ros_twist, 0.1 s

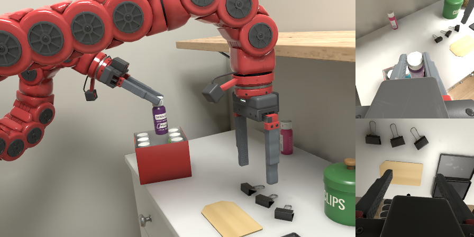R 681 -132 111, 0 0 -100, 0 -100 0, 80. L 597 170 205, 73 -40 -56, -48 -87 0, 28. Camera 369 -623 376, 32 91 -27, 93 -36 -11

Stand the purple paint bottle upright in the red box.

right_twist: {linear: {x: 0.000, y: 0.000, z: 0.000}, angular: {x: 0.00, y: 0.00, z: 0.00}}
right_gripper: {position: 0.080}
left_twist: {linear: {x: 0.001, y: 0.001, z: -0.011}, angular: {x: 0.00, y: 0.00, z: 0.00}}
left_gripper: {position: 0.018}
